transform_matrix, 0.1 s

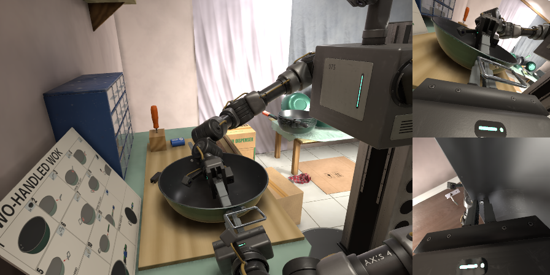R 576 220 86, -5 96 -28, -16 -28 -95, 12. L 574 250 72, -2 -100 1, -97 2 23, 7. Base. Camera 701 727 475, -15 -92 -36, -98 18 -5
right matrix: 0.986 -0.159 -0.045 0.576 -0.002 -0.284 0.959 0.220 -0.166 -0.945 -0.281 0.086; gripper: 0.012
left matrix: 0.229 -0.973 -0.020 0.574 0.004 0.022 -1.000 0.250 0.973 0.229 0.009 0.072; gripper: 0.007
base: 0.000 0.000 0.000

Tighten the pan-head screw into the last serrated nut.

right matrix: 0.986 -0.160 -0.045 0.577 -0.002 -0.283 0.959 0.219 -0.166 -0.946 -0.280 0.086; gripper: 0.022
left matrix: 0.229 -0.973 -0.020 0.574 0.002 0.021 -1.000 0.250 0.973 0.229 0.007 0.072; gripper: 0.000
